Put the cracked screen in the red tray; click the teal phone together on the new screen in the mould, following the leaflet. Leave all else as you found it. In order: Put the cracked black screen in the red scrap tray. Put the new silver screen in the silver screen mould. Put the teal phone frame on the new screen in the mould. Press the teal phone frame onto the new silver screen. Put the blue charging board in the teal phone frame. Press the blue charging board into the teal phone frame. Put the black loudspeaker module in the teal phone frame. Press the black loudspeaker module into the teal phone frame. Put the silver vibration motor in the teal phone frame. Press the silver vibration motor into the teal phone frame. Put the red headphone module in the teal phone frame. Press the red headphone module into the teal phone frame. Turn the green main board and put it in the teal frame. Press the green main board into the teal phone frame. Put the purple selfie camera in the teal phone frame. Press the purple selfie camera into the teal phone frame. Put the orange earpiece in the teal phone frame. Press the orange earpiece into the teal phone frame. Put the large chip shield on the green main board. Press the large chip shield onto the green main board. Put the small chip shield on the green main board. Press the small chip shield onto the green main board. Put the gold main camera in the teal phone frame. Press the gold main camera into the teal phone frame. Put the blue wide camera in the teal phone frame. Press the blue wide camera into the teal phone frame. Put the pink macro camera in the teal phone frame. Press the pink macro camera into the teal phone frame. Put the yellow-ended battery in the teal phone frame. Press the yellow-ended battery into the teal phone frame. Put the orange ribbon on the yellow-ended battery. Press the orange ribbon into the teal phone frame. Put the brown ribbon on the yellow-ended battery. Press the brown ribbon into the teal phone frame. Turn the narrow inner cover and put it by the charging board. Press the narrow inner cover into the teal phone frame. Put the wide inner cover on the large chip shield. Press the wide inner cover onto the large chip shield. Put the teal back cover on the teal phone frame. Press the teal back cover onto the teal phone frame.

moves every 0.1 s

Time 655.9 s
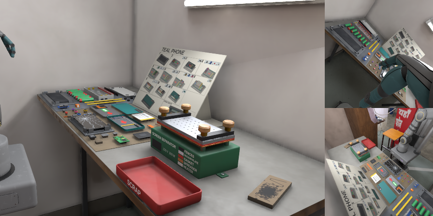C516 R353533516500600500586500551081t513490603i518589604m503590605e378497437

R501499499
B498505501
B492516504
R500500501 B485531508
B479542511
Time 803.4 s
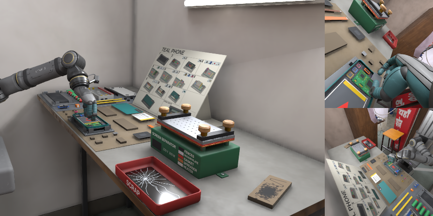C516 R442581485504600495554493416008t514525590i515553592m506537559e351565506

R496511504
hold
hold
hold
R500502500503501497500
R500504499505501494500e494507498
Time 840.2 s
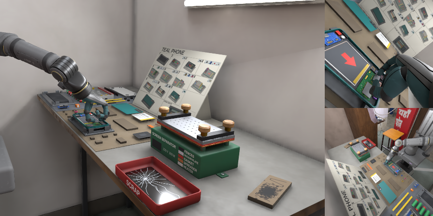C516 R447584489500600500584500554005t514526591i515550591m505537559e353520492

R501505499t500501500
Rt500499500i500501500
R501501499501501500500t500498500i500502500
Rt500497500i500503500
Rt500498500i499504500m500500501
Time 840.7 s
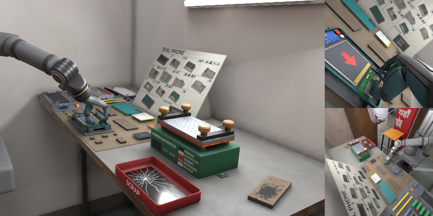C516 R447585489498600502585500552007t514524591i515552591m505537559e354520492

hold
hold
Ri500502500
R501496500
R501493499
R502493497499498499500m500500501
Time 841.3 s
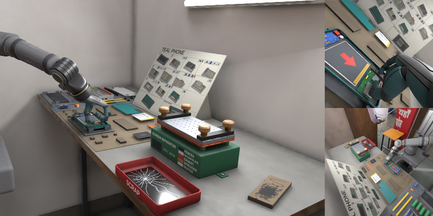C516 R447584489499600502585500552010t514524591i515556591m505537559e354519492

R503496495498497499500i500499500m500500502
R503499495498497499500m500500502
Rm500500502
hold
hold
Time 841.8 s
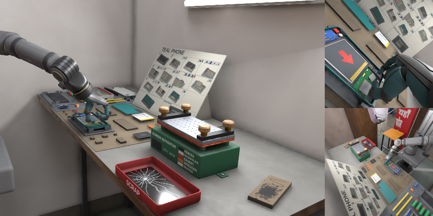C516 R448584488500600500584500555010t514523591i515555591m505537562e355519492

R500500501500505500500t500503500i500498500
R499500502500510500500t500505500i500495500
R499500502500514500500
R499500502500516500500i501495500
R499500502500515500500i501495500
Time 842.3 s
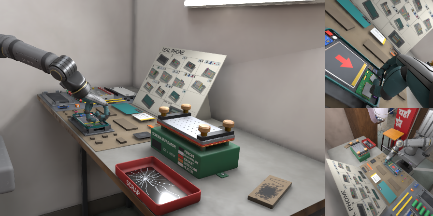C516 R447584489500600500591500540003t514528591i515550592m505537562e351522494

R499499502500514500500t501501500i501495500
R499499501500509500500t500502500i500495500
R500500500t500503500i500495500
R501504500t500504500
R501507499500499500500t500504500
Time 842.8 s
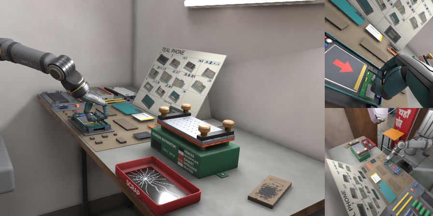C516 R447584489500600500595500531000t514531591i516543592m505537562e348526495

R501507500500493500500t500504500e506496499
R501504500500486500500t500505500e510490495
R501502500500481500500t501502499i501498499e514485492
R501501500500479500500t502507495i502492495m500500498
R501502500500478500500t502512492i503487491m500500497
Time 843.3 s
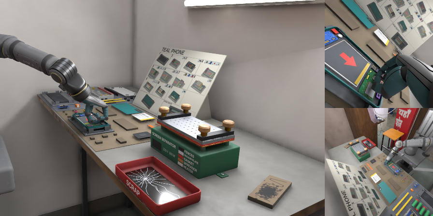C516 R447585489500600500586500551000t515534590i516542591m505537561e352521493

R501502500500479500500t502514491i503486490
R500505500501485500500m500500497
R500508500
R500509499t502514491m500500497
R500510500
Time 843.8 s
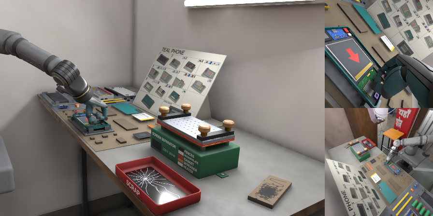C516 R447586489501600501577499564000t515534590i516542591m506537557e357517490

R500510500499500501500m500500497
hold
R500510500m500500498
Rm500501498
hold
R500509500
R500504500
R500497499e498503502
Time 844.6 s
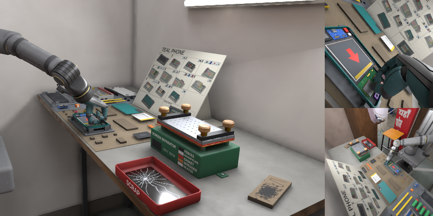C516 R447586489500600501577499564000t515534589i516541590m506538553e357517490

R502493497
R503491495
R504492495
hold
hold
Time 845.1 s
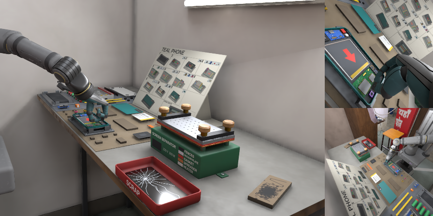C516 R448583488500600500577500564000t515534590i516541591m506538553e358517490

hold
R499493504
R496487511500501500500t502509494i502493494m500500502
R489487527500502500500t501499498i500504499m500497504
R482492543500503500500t500491501i499512501m500499508
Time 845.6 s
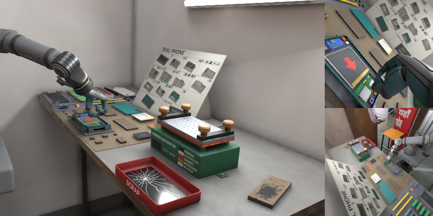C516 R446580493500600500578500563000t515533589i516544590m506536556e354518491

R477497556500504500500t500490501i499513501
R475499562500504500500i499509501m500501505e460525507
R474500563500504500500e464527506
R474500564501504500500t500499500i499500500e468527505
R474500564501504500500e473525504
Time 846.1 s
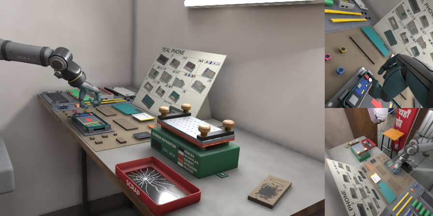C516 R434579519500600500581500558009t515524590i515554591m506537562e338528493

R474501562501504500500t500501500e479524504
R477505555500504500500e485522504
R481509545e490520504
R488515529501502501500
R494516516
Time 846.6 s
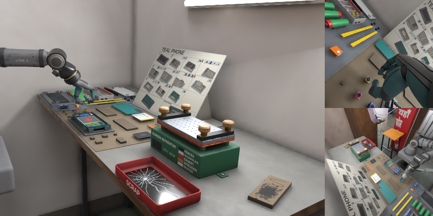C516 R425583539500600500584500554008t515525591i515554591m506537562e331537494

R499513506
hold
R501502500500500500500
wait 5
R501499499
hold
hold
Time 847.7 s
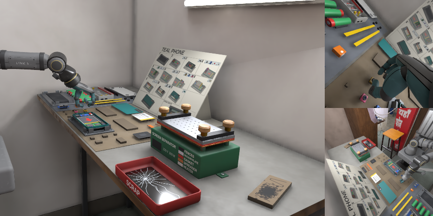C516 R424585540500600500584500554008t515525591i515554591m506537562e331538495

R501503499
R501506498
R500509498500501500500
R500509498
hold
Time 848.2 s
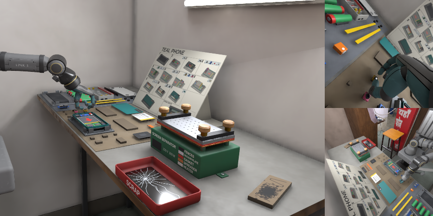C516 R424588539500600500584500553008t515525591i515554591m506537562e331539495

hold
hold
Rt500502500i501497500
Rt500504500i501495500
hold
Ri500495500
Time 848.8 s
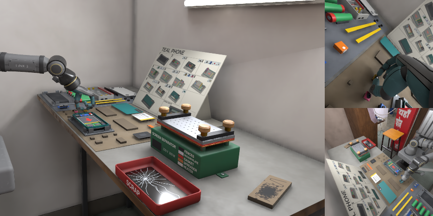C516 R424588539500600500585500553003t515528591i515550592m506537562e331539495

Rt500502500i500495500
Rt500499499i500498499m500500499
Rm500500498
Rt500502498i500498498m500500497
Rt500504499i500497499
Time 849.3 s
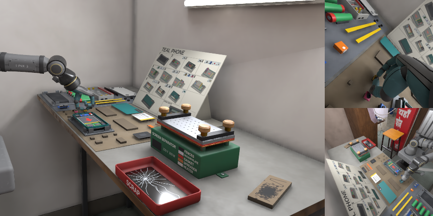C516 R424588539500600500585500553003t515527590i515548591m506537560e331539495

hold
Rt500503499m500500499
hold
R501499499
R501492499
R501484499
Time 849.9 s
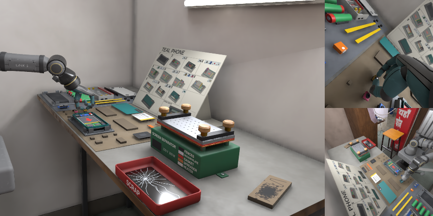C516 R424587539500600500585500553003t515527591i515548592m506537559e331539495

R502477497e500495498
R505475492501500499500e501494498
R511478480
R518483467502501497500
R525490454502501497500
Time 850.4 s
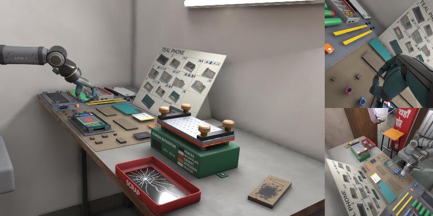C516 R428578532502600502585497553003t515527591i515548592m506537559e332535494

R528496446502502496500e511484497
R530499442502502496500e515484499
R531500440502502495500e519484500
R531500440502501495500e525481499
R531501442502501495500e529481499
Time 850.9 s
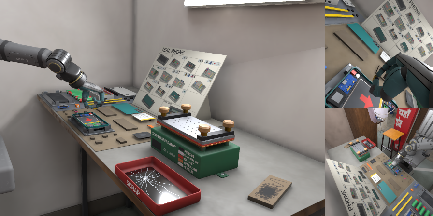C516 R441578511508600505585491551003t515527591i515548592m506537559e338527493

R527504450502501496500e528484499
R521507460501501497500
R513512475501501498500
R507514486
R503511495
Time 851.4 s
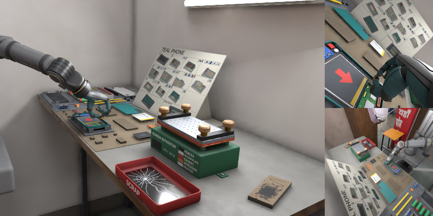C516 R450582495512599507586486550003t515527591i515548592m506537559e348522493

R502506498
hold
hold
hold
R500502500500501500500
R500504500
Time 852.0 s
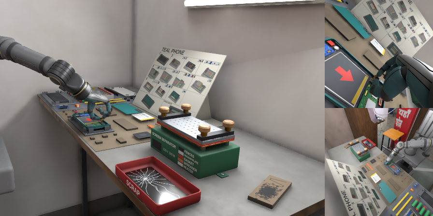C516 R450583495512599507586486549003t515527591i515548592m506537559e349523493

R500506500500502500500
R500506500t500502499i500498499
Rt500501500i500499500
Rt500499500i500501500
Rt500498500
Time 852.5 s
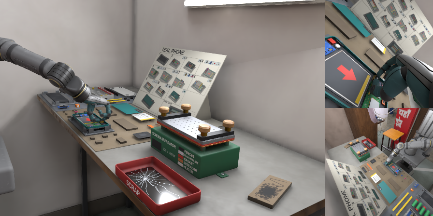C516 R450585495512599507587486548003t515527591i515549592m506537559e349523494

Rt500497500i500502500
Rt500497500i500503500
hold
Rt500499500i499503500
R501499500
R501496500
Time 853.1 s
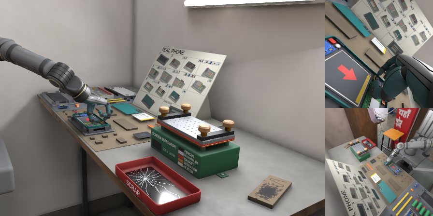C516 R449585495512599507587486548008t514524591i515553592m506537559e349523494

R501493500499500501500i500501500m500500501
R502493499498498504500t500501500m500500502
R503496497496496507500m500500503
R503498495495495509500
R503499495495495509500
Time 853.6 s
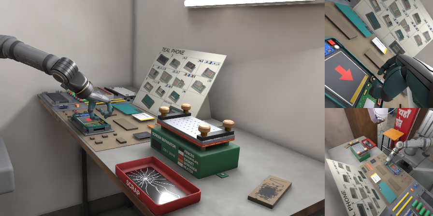C516 R450583495506600503585493552008t514524591i515554592m506537561e352522493

R502499497496496507500
R502499498498498504500
Rm499500501
hold
hold
R499500502500503500500t500502500i500497500
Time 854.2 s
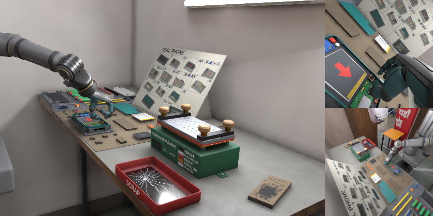C516 R450583494500600500584500554008t514525591i515554592m505537562e355521493

R498500504501506500500t500505500i500494500
R497500504501506500500i501494500
Ri501494500
R500504501i501494499
R501507500499499500500t500502500i500494499
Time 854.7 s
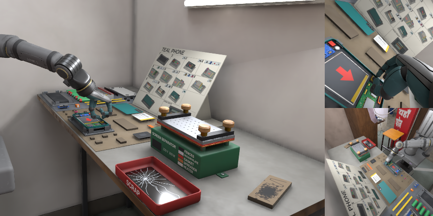C516 R449583495500600501587500549000t515530591i516546592m505537562e352522494

R501508500499494500500t500503500i500496499
R501506500500490500500t500504500
R501506500500490500500t500505500
R500508500t500504500
R500509500t500502500e504502502
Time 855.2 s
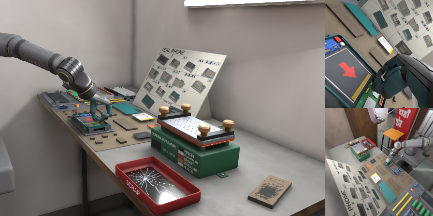C516 R449585495500600500582500558000t514534590i516543591m505537562e355521493

R501509500t501504497i501495497m500500499e503504503
R501510500t502509494i502490494m500500497
R501510500t503513492i503487492
Rm500500497
Rm500500497
hold
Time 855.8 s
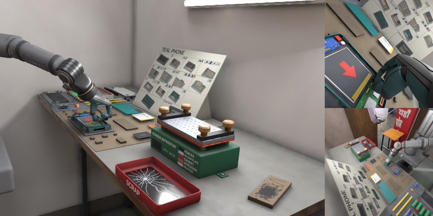C516 R450586495501600500581499558000t514534588i516542589m505537558e356521494

R500508500m500500497
R500502500
R500496499m500500498
R501492497m500500498
R503490495m500500498
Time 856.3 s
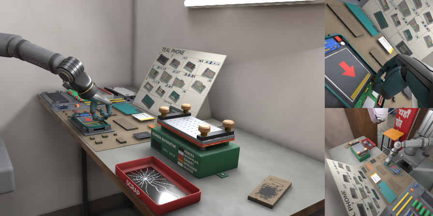C516 R450584495500600500581500558000t514534590i516542590m505537555e355521493

R503492495i503487491m500501498
Rt503514491
hold
Rt503515491
hold
R500499500
R498494504t502509494i502493494m500500502
R493489509t501499498i500504499m500497504
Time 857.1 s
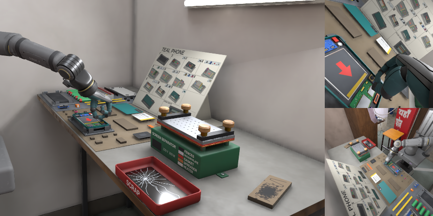C516 R450582494500600500581500558000t514534590i516541591m505538553e355520493

R482490522500501500500t500491501i499512501m500499508
R471494535t500490501i499512501e461514503
R463498545501502500500t500493501i499509501e452521502
R459499549501502500500m500500502
R458500551501502500500i499501500
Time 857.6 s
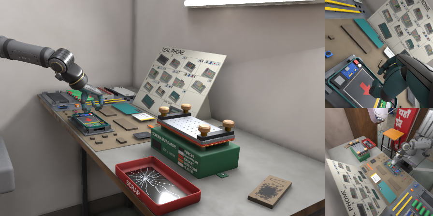C516 R438580508501600500582499557008t515525590i515554591m505537561e340526493

R459501550500502501500m500500501
R464505544500502501500i500499500e468523495
R471509535
R481514522
R490516512
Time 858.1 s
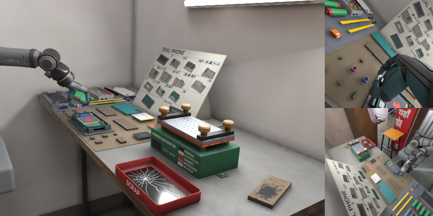C516 R422582525500600500584500554008t515525590i515554591m505536562e326535490

R497512504
R500507501
hold
hold
hold
R501503499500501500500
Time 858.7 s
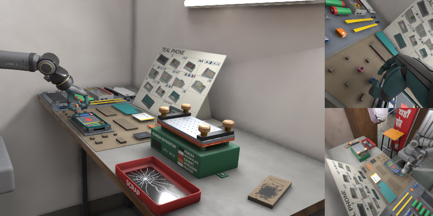C516 R421585526500600500584500555007t515525590i515554591m505536562e325536490

R501507499
R501510499
R501509499
R502506499
hold
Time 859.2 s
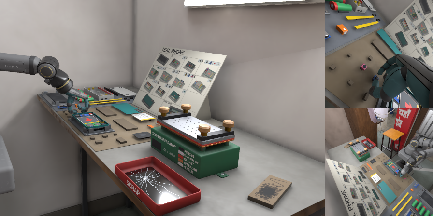C516 R421589526500600500584500554007t515525590i515554591m505536562e325537490

hold
Rt500502500i500498500
Rt500504500i500495500
hold
Rt500503500i501495500
